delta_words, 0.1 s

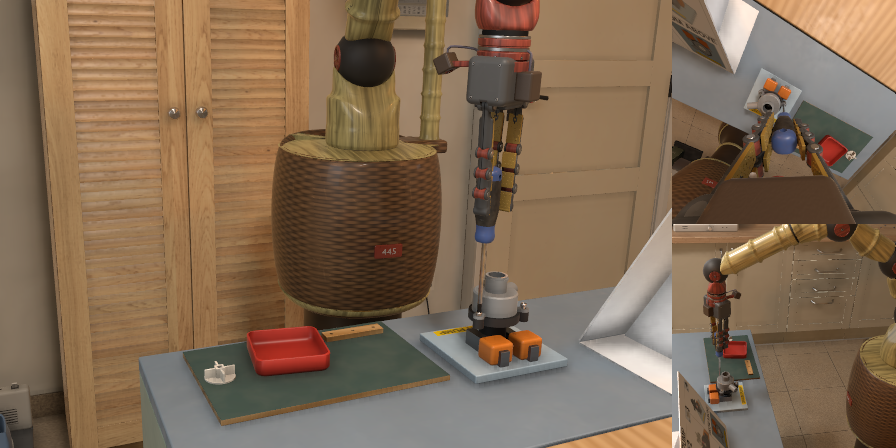R 204 206 935, -1 100 2, -59 1 -81, 30. Base. Camera 445, 0 26 97, 100 -2 0

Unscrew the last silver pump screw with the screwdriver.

R down 3 away 2 ccw 28 close 9 B500500500
